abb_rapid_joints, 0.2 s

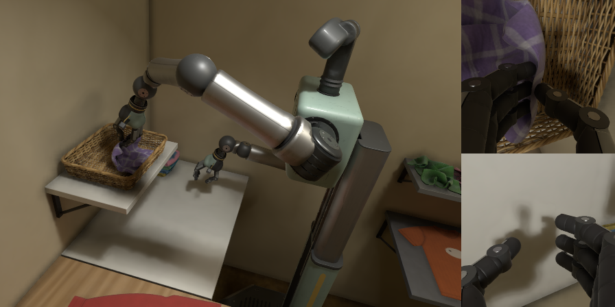R joints -15 1 -1 116 -6 -77 5, 468 -224 923, 41 2 -91, 91 4 41, 36, tips 0 -28 145, 23 26 146, 0 26 147, -23 26 147. L joints 118 6 -127 74 -56 14 -19, 712 51 1227, 39 0 -92, 92 -1 39, 0, tips 0 5 144, 23 -11 147, 0 -12 149, -23 -11 147. Torso joints 927. Base. Camera 181 936 1833, 12 -84 -53, -97 -22 13
T_ROB_R: MoveAbsJ [-14.6,1.3,-0.8,115.9,-6.2,-77.1,5.0], vmax, fine, tool0;
T_ROB_R: g_MoveTo 35.9;
T_ROB_R: Set_thumb [0.0,-27.6,145.0];
T_ROB_R: Set_index [23.0,26.0,146.5];
T_ROB_R: Set_middle [0.0,26.0,146.7];
T_ROB_R: Set_ring [-23.0,25.9,147.0];
T_ROB_L: MoveAbsJ [117.6,5.8,-126.6,74.4,-55.7,13.7,-19.2], vmax, fine, tool0;
T_ROB_L: g_MoveTo 0.0;
T_ROB_L: Set_thumb [0.0,5.2,143.8];
T_ROB_L: Set_index [23.0,-11.3,146.9];
T_ROB_L: Set_middle [0.0,-11.5,148.7];
T_ROB_L: Set_ring [-23.0,-11.4,146.5];
Set_torso [926.9];
Set_base [0.0,0.0,0.0];

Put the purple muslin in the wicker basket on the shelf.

T_ROB_R: g_MoveTo 36.5;
T_ROB_R: Set_thumb [0.0,-28.2,145.4];
T_ROB_R: Set_index [23.0,25.6,146.2];
T_ROB_R: Set_middle [0.0,26.2,146.7];
T_ROB_R: Set_ring [-23.0,26.3,147.0];
T_ROB_L: MoveAbsJ [116.8,5.3,-126.9,73.0,-55.3,13.9,-19.8], vmax, fine, tool0;
T_ROB_L: Set_thumb [0.0,-8.6,135.9];
T_ROB_L: Set_index [23.0,-11.3,146.8];
T_ROB_L: Set_middle [0.0,4.2,142.5];
T_ROB_L: Set_ring [-23.0,-11.1,146.6];
Set_base [0.1,0.0,0.0];
